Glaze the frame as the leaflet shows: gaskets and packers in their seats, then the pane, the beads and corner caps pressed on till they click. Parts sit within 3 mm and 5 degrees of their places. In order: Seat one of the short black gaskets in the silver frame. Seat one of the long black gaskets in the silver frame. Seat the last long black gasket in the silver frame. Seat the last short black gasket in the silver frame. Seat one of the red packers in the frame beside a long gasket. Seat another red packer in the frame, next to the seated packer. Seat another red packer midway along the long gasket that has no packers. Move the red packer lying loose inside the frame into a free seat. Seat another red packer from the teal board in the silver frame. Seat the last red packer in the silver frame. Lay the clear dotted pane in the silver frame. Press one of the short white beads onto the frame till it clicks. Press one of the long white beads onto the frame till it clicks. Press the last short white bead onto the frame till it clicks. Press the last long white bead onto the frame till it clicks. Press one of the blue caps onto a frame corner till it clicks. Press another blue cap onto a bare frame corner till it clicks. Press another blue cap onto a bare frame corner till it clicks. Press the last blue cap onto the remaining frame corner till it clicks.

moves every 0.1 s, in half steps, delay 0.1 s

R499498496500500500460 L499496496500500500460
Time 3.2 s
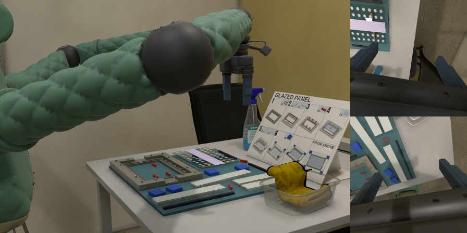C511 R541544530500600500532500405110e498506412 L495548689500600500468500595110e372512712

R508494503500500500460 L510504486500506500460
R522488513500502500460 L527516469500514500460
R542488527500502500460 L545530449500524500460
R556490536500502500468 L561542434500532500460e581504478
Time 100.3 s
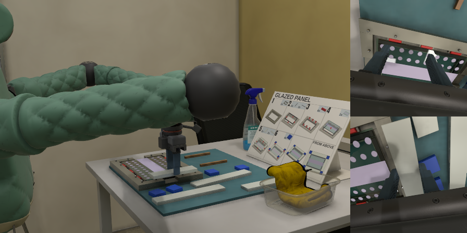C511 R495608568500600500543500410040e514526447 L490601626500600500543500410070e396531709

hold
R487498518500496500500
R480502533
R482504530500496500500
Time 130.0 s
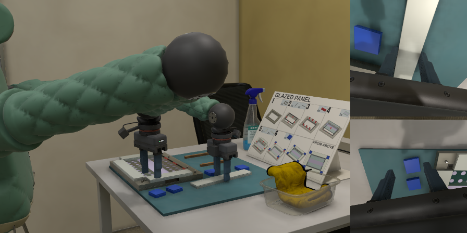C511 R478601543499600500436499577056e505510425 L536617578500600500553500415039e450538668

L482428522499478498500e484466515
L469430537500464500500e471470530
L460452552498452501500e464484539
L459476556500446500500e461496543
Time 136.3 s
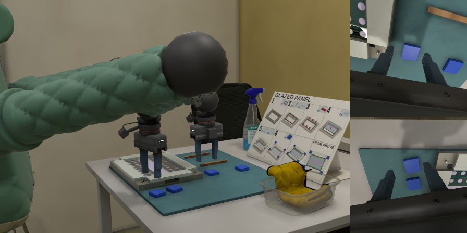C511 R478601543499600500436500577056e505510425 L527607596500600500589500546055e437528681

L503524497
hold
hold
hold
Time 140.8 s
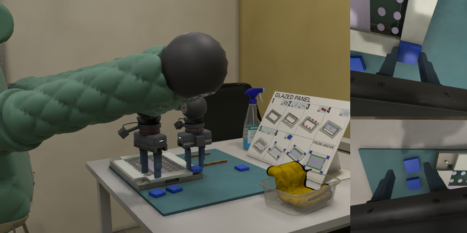C511 R478601543499600500436499577056e505510425 L513610585500600500589500545038e436528682

hold
hold
L497498499500500500510
L497498499500500500507
hold
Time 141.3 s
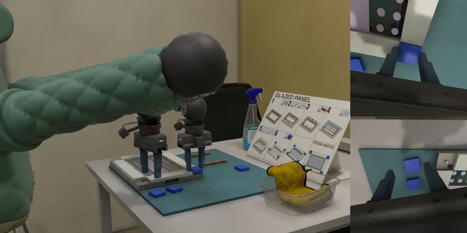C511 R478601543499600500436499577056e505510425 L513611585500600500589500545042e436528682

hold
L498492501
L498482501
L498480501500500500470
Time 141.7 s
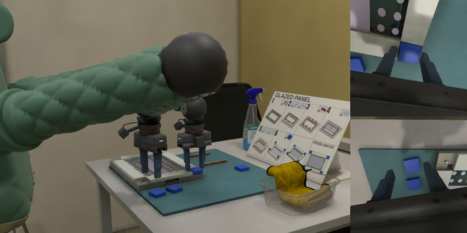C511 R478601543499600500436499577056e505510425 L513609585500600500589500545045e436528682

L498488501
hold
hold
L498502501
L498512501e506510498
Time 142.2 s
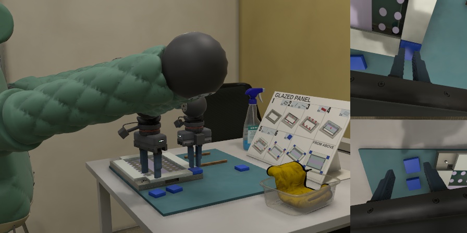C511 R478601543499600500436499577056e505510425 L513608585500600500589500545015e436528682

L497520499e509512495
L497520499
L497516499
hold
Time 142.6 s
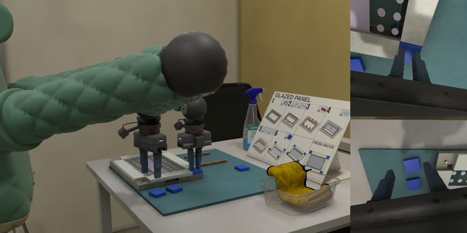C511 R478600543500600500436500577056e505510425 L513610585500600500589500545015e436528682

hold
hold
hold
L498502501
L500488500
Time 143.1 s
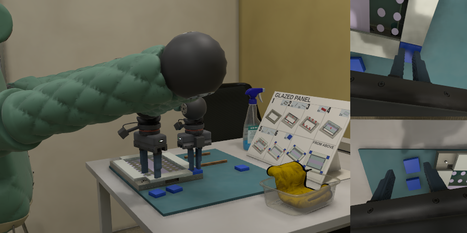C511 R478601543499600500436499577056e505510425 L513610585500600500589500545015e436528682

L513470506
L528456513499500498540
L555466526e514496486
L581486538e524508478
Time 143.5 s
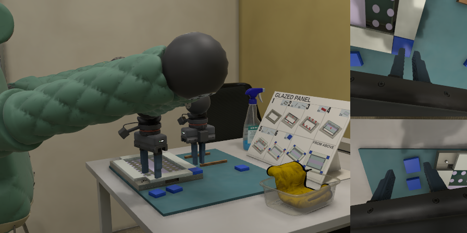C511 R478600543499600500436499577056e505510425 L518605587500600500589500545015e436527681

L596498545e534518470
L596500545e537522467
L596496545e538520464
L594498546e541526461
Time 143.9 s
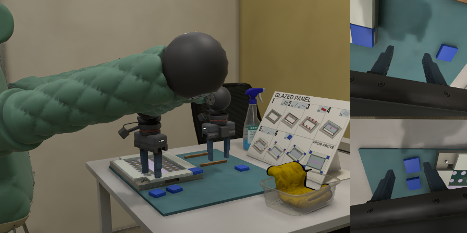C511 R478601543499600500436499577056e505510425 L538605596500600500589500545055e441527677

L589506543e542528458
L581518538e543530456
L552530525
L525538514
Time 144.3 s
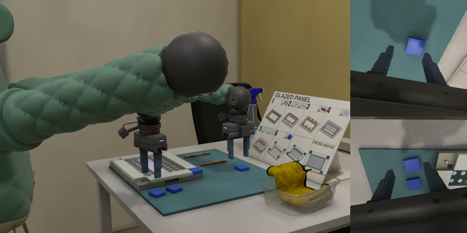C511 R478601543499600500436499577056e505510425 L556608605499600500589501545055e448532669

L507526506
hold
hold
hold
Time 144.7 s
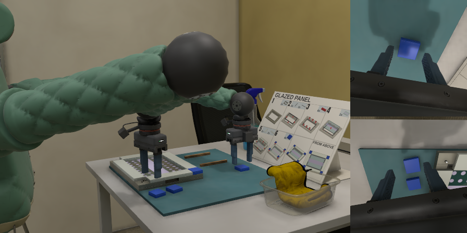C511 R478600543499600500436499577056e505510425 L557612606500600500589500545055e449534669

L498508501500502500497
L498518501500502500497
L498520501
L498516501
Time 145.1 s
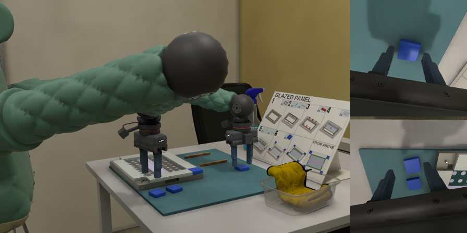C511 R478601543499600500436499577056e505510425 L557615606500600500590500544052e449536669

L498508501
hold
L498498501
L498498501500500500481
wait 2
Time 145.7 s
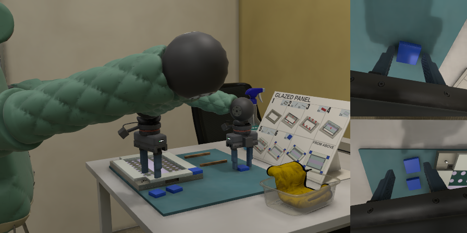C511 R478600543499600500436499577056e505510425 L558617606500600500590500544052e450537669

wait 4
L496496501500500500490
hold
hold
L497498499
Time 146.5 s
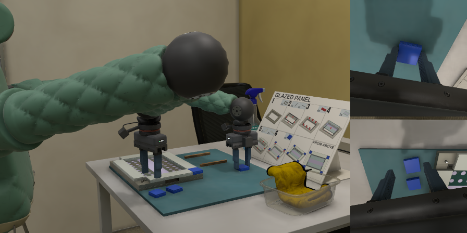C511 R478601543499600500436499577056e505510425 L557617606500600500590500544039e450537669

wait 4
L494472502
L487446505e496482501
L467430519e481466518
L444432532
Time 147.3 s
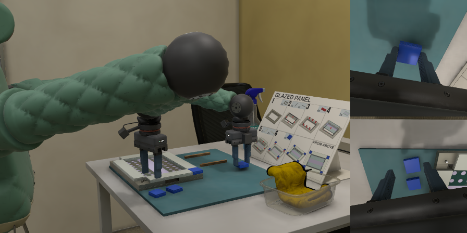C511 R478601543499600500436499577056e505510425 L556610606500600500590500544039e446532672

L423454546
L411478553
L407494559e434500563
L406496557
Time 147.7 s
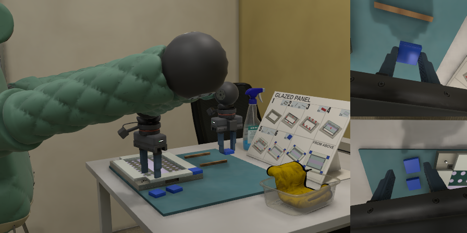C511 R478600543499600500436499577056e505510425 L542602614501600500590499544039e436528682

L405496555
L405498555500502500500
L407498554e424506552
L407498554e422506549
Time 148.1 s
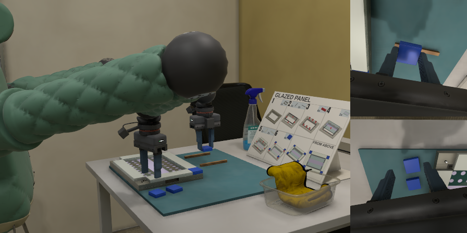C511 R478600543499600500436499577056e505510425 L523602626501600500590499543039e418528696

L407496554e421508545
L406498552e416514544
L406498552e415514541
L408498552501502502500e415512536
